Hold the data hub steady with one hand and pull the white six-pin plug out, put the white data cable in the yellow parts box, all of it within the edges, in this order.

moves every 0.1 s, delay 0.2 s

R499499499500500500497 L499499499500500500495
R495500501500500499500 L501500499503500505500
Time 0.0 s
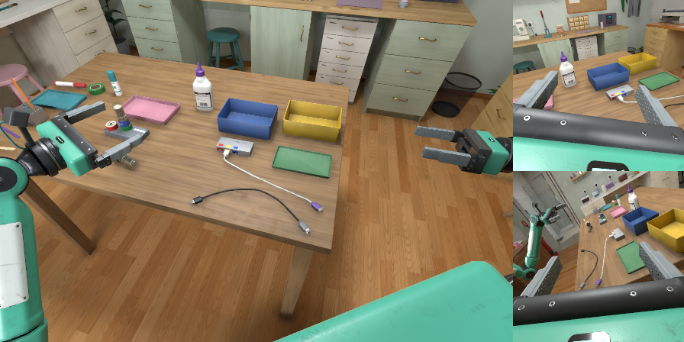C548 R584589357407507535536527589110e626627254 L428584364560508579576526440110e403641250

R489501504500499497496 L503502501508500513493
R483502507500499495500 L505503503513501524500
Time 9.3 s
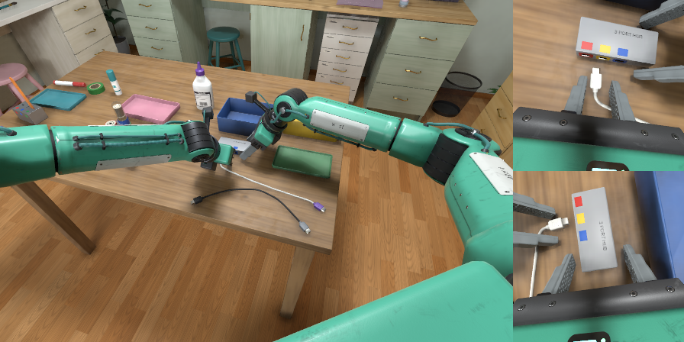C548 R490638402445582514525500597068e596588340 L473639389514582555597500475032e398557304

R503474498500503500497e503490502 L472472480500495500500
R503476499500509500500 L462476477500493499500
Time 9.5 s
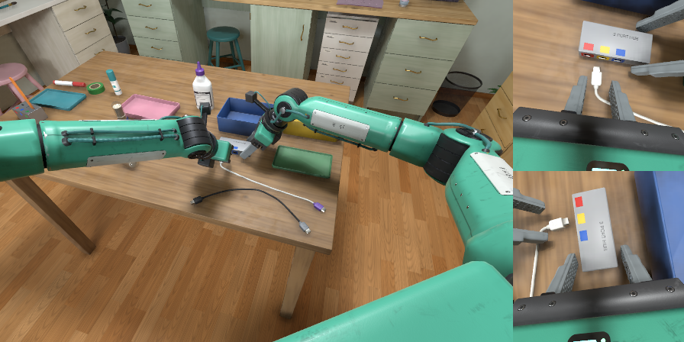C548 R490635402445582515525500597061e597587339 L470633386513582556597500476032e394552302

R501482500500515500497 L455483476500492500500
R498487499500517500500 L452486477500491500500
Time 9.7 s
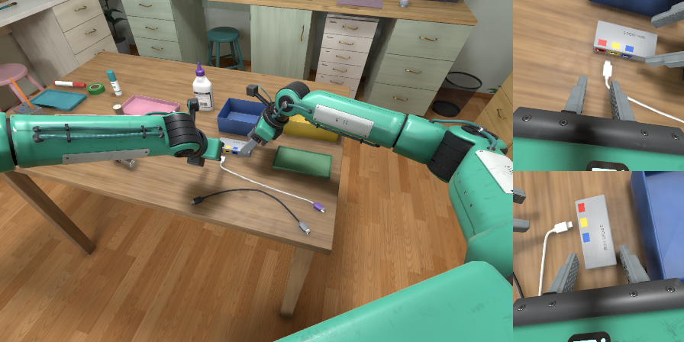C548 R491630402446582518531500595058e598584340 L462628382511582557598500481032e387548298

R498489498500518500497 L452486477500491500500
R496491497500518500500 L453486476500491500500
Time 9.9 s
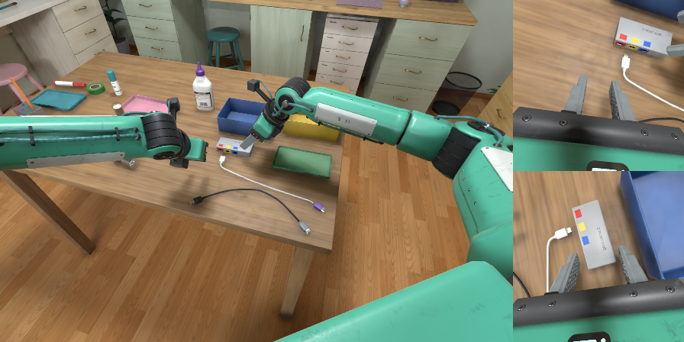C548 R491627402448582525543500590055e599583340 L452625377507582557599500488032e379546292

R494493496500518500497 L453486476499491500500e469489470
R492497494500518499500 L453487476499491500500e471490469
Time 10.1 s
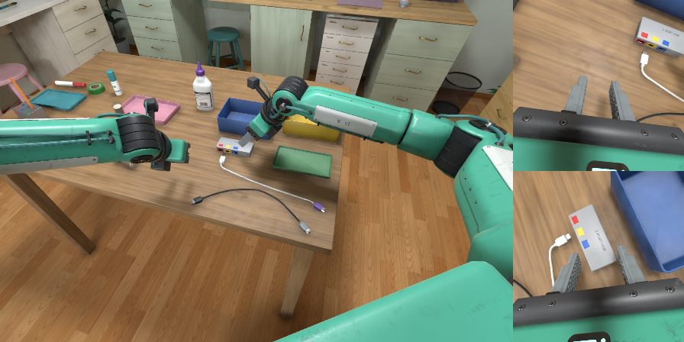C548 R490625401452582532555500583052e599583340 L442622372503581558600500494032e371544285

R491499493500518499500 L453486476500491500500e473489467
R490499493500518500500 L453487476500491500500e475491466
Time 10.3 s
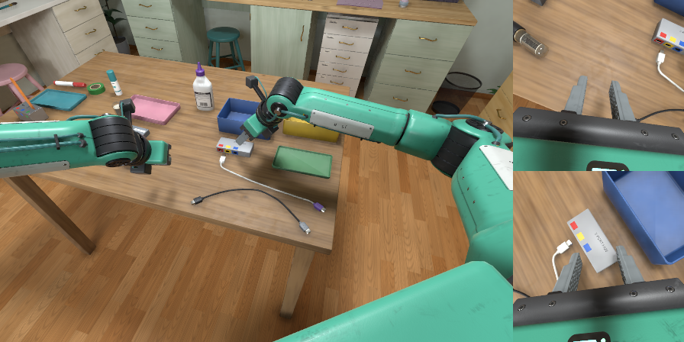C548 R489625401457582538566500575049e597583341 L432619367500582558600500501032e365542278

R490499493501518500494 L456487478500492500500e477495467
R489499492501518500500 L466489482499494501500
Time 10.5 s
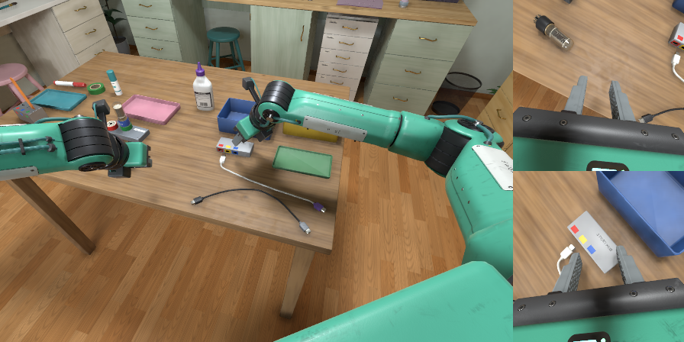C548 R487624399463582543576500565049e594584342 L421616362496582558600500508032e359539270

R489500492500518500500 L476493487499495501500
R490500493500518500500 L488496494
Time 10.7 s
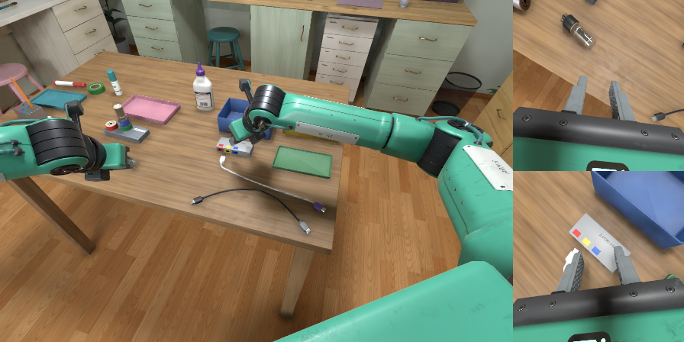C548 R485625398469582548584500554043e591586344 L414614358493582557599500513032e355538264

R490499492500518499494
R490500491500518499500
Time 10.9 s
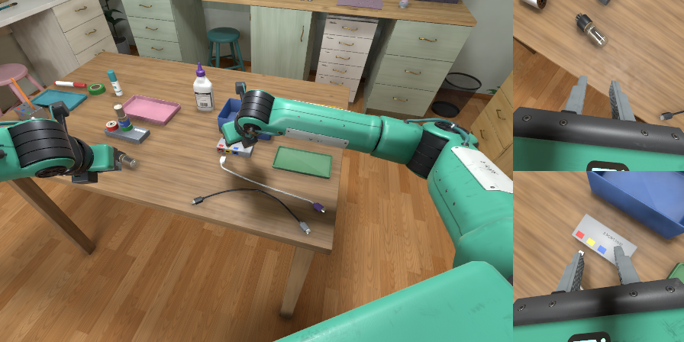C548 R482625396476582552591500542043e586587345 L410613356491582557599500515032e353538261

R491500492500518500500
R491500491500518500500 L500499499
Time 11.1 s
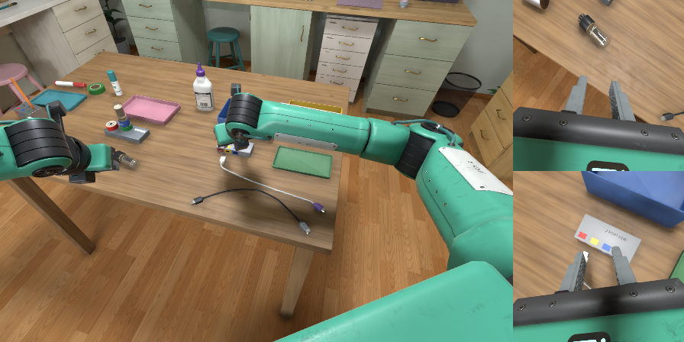C548 R480625395483582555596500530037e580589345 L410613356491582557599500515032e354538261

R490499491500518500495
R490499491501517499500e471502504
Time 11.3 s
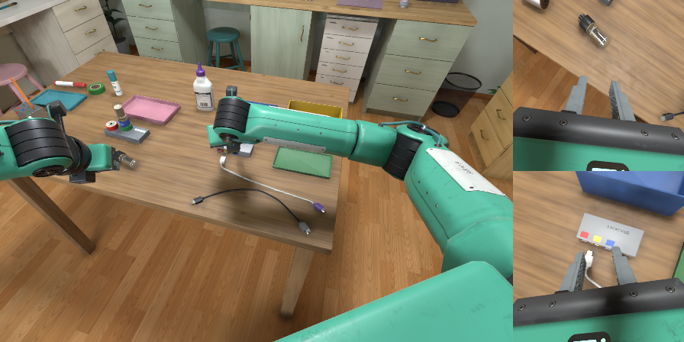C548 R478626393491582556599500516037e574590346 L410613356491582557599500515032e354538261

R491500491500517499500e472494506
R492499492500515500500e476490506 L501499499
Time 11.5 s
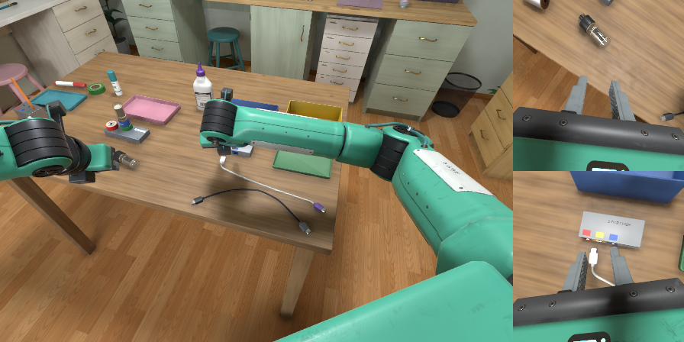C548 R476626391498582557600500503032e568591347 L410613356491582557599500515032e354538261

R494499494500512500500e482489505
R498499496500507500500e489491504
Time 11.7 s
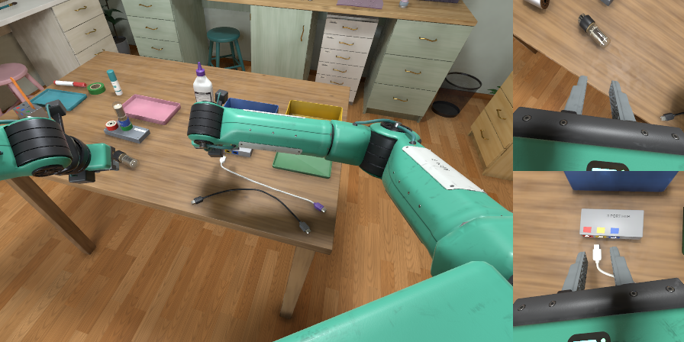C548 R474626389505582557600500491032e563588348 L410613356491582557599500515032e354538261

R500499498500502500497
hold
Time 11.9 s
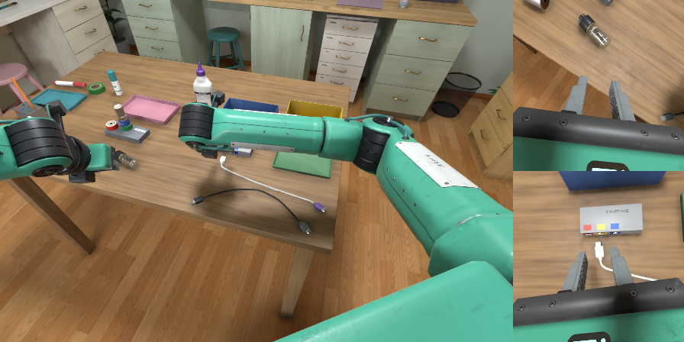C548 R473626389509582557599500485032e561586349 L410613356491582557599500515032e354538261

R501500499500500500500
hold
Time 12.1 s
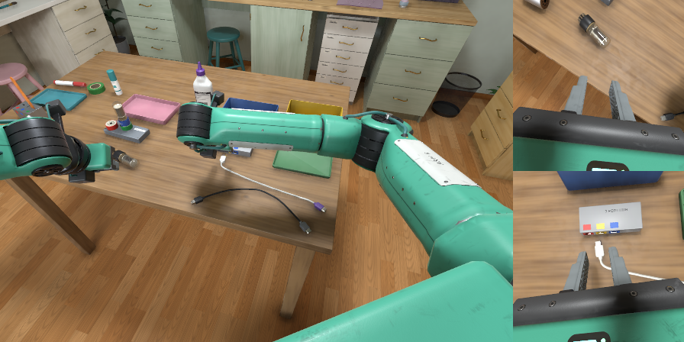C548 R473625389509582557599500485029e561586349 L410612356491582557599500515032e354538261

hold
hold
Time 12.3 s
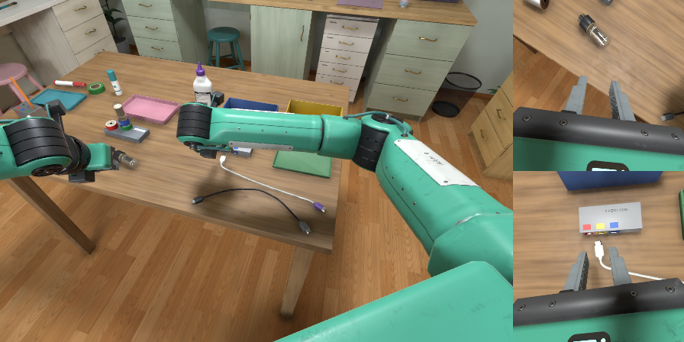C548 R473626389509582557599500485029e561586349 L410612356491582557599500515032e354538261

hold
hold
R502499500 L502500500
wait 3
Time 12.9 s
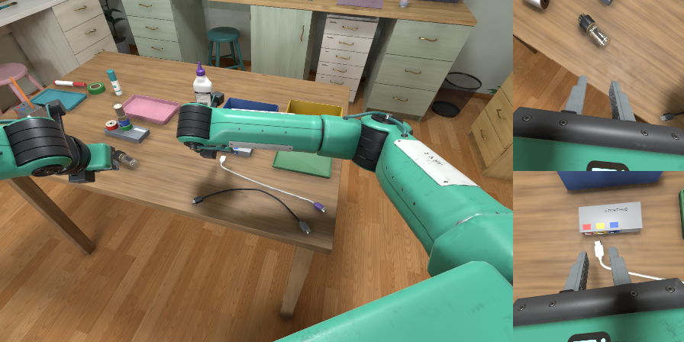C548 R473626389509582557599500485029e561586349 L411613356491582557599500515032e354538262

R500509502500501500500
R500519505
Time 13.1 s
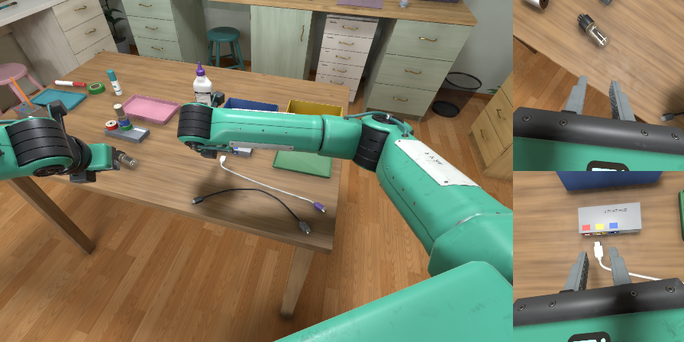C548 R473626389509582557599500485029e561586349 L411613356491582557599500515032e354538261

R500522505500501500500
R501520505
